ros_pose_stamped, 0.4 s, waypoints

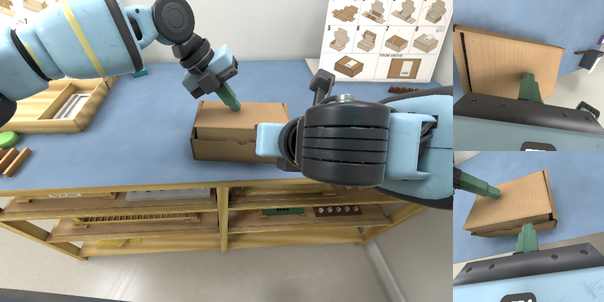R 488 -62 984, 70 15 -70, 10 -99 -11, 0. L 594 18 988, 2 -57 -82, 1 -82 57, 0. Base. Camera 205 7 1267, 66 5 -75, 8 -100 0
right_pose: {position: {x: 0.4884, y: -0.0623, z: 0.9841}, orientation: {x: -0.922, y: -0.027, z: -0.380, w: 0.069}}
right_gripper: {position: 0.0000}
left_pose: {position: {x: 0.5941, y: 0.0184, z: 0.9879}, orientation: {x: 0.954, y: 0.009, z: 0.006, w: 0.300}}
left_gripper: {position: 0.0000}
base: {forward: 0.0000, left: 0.0000, turn_left: 0.000}

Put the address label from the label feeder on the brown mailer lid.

right_pose: {position: {x: 0.4732, y: -0.1245, z: 1.0125}, orientation: {x: -0.943, y: -0.024, z: -0.326, w: 0.069}}
left_pose: {position: {x: 0.5923, y: 0.0185, z: 0.9657}, orientation: {x: 0.954, y: 0.009, z: 0.005, w: 0.299}}
